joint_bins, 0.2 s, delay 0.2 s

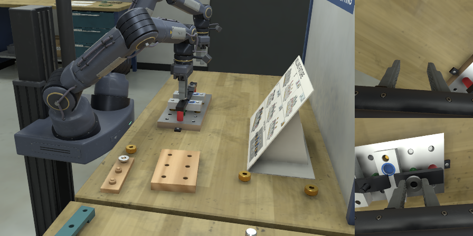R joints -10 52 53 93 -52 79 79, 387 72 107, 0 0 -100, 0 -100 0, 28. L joints -15 29 -77 87 18 68 -31, 361 519 132, 0 0 -100, 50 -87 0, 49. Torso joints 449. Base. Camera 695 -1231 559, -23 90 -38, 97 25 1

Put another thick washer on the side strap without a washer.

128 129 127 129 127 127 128 42 128 128 128 128 128 128 128 114 128 128 128 128
